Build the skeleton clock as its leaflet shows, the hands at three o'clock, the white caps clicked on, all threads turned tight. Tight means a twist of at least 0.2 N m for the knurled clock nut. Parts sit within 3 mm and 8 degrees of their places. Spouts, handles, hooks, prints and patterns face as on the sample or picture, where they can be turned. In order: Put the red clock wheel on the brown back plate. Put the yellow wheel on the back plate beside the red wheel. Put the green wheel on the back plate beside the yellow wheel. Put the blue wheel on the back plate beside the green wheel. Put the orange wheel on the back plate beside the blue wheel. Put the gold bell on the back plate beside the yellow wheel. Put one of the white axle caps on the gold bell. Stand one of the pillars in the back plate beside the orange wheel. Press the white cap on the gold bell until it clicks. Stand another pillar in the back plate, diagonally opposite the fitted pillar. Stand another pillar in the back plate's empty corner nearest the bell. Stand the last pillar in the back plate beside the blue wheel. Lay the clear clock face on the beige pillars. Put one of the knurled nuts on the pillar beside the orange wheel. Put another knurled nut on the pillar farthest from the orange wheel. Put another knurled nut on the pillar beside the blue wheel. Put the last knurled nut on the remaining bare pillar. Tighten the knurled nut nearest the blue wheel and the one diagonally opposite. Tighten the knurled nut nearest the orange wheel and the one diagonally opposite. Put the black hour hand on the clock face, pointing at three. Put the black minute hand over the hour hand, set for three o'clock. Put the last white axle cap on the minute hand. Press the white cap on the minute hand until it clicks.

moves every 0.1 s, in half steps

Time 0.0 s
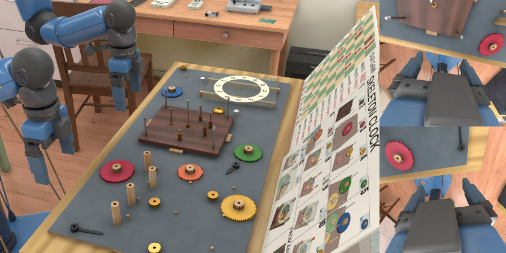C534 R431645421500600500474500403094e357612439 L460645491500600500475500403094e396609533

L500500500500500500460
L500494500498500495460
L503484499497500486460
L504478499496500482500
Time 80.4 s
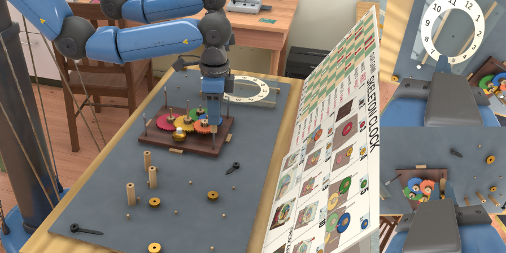C534 R517644465503600500487500401015e439593476 L528652550517598495503494400000e444607577

R504544501
R504558501
R504560499
R504546499
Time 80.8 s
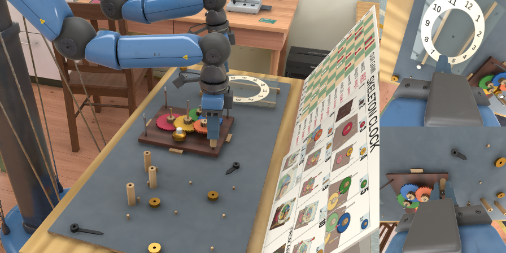C534 R517656465502600500487500401015e438594476 L528652550517598495503494400000e444607577

R504528501
R504516501
hold
hold
R504504501500500500510
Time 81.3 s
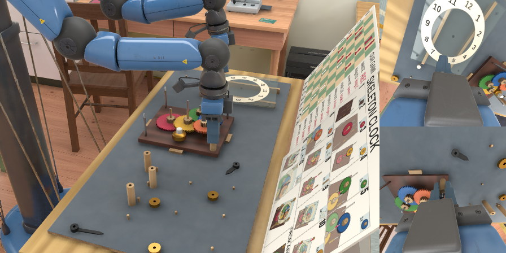C534 R517658465503600500487500401015e438594476 L528652550517598495503494400000e444607577

R504504501500500500507
hold
hold
hold
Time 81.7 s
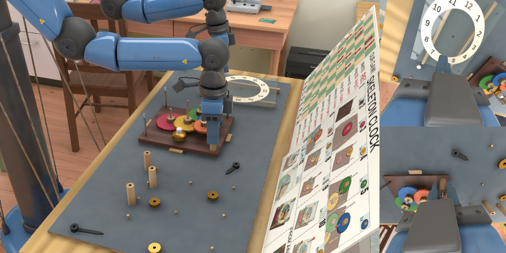C534 R517658465503600500487500401023e438594476 L528652550517598495503494400000e444607577

hold
hold
hold
R506484502499500502507
R502460501500500500500
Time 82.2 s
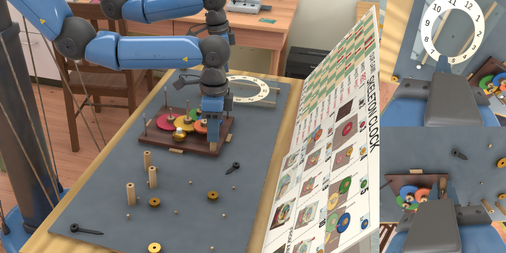C534 R517655465503600500487500401022e438594476 L528652550517598495503494400000e444607577

R484444492499500497500
R458442481499500496500
R432464469500500494500
R412492462498500493500
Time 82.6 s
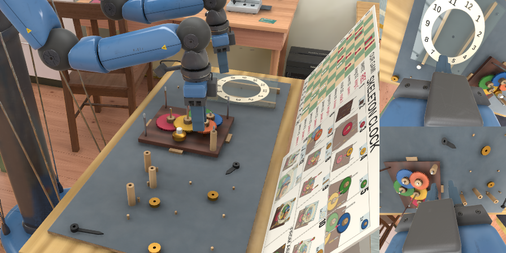C534 R505645460507600499487500401029e428600476 L528653550517598495503494400000e444607577

R402512458498500493500
R404520459500500494500
R410524461499500496500
R419524464498500495500
